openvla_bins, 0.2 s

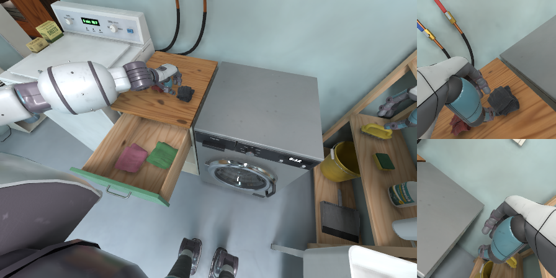R 583 -67 524, 2 38 93, 12 -92 37, 27, tips 21 34 153, 30 82 154, 6 82 154. L -163 -255 797, 10 27 96, -34 91 -22, 34, tips 21 -31 153, 30 -85 155, 6 -85 154. Base. Head 17 58. Camera 1493, 0 -52 -85

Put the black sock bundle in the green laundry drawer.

128 128 128 128 128 128 57 128 128 128 128 128 128 128 128 128 121 124 123 125 132 134 73 128 128 128 128 128 128 128 128 128 128 128 128 128 128
